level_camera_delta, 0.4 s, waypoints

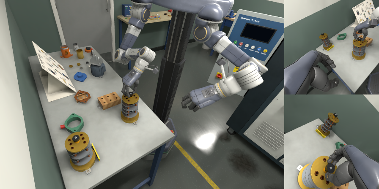R -19 591 676, 0 100 0, -76 0 -65, 25, tips 14 26 125, 24 66 125, 6 67 125, -10 43 56, -22 41 51. L 247 463 483, -8 94 33, 97 0 24, 28, tips 15 -25 125, 24 -68 126, 6 -69 126, -10 -40 66, -22 -39 60. Base. Camera 1613, 5 66 75, 100 -8 0

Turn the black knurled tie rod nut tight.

R499501501501415500510t501495500i500505500m500504500r500497508l501497506 L500500500500500500501t500500500i500500500m500500500r500500500l500500500 B500500500
